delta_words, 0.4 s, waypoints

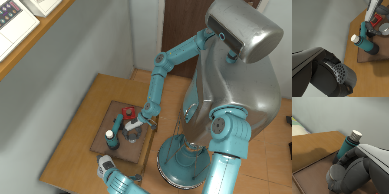R -81 1002 414, -5 94 -34, -99 -8 -8, 39, tips 15 16 124, 21 70 125, 4 70 126. L -180 849 202, -31 95 -4, 47 12 -87, 49, tips 14 -15 124, 21 -78 125, 4 -79 125. Base. Camera 1107, 0 82 57, 100 0 0

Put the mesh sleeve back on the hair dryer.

R left 42 up 96 near 3 tipnear 1 cw 2 tipleft 5 close 15t501514498i499491498m500495499 L right 0 close 15t504456485i499529492m502517495 B500500500
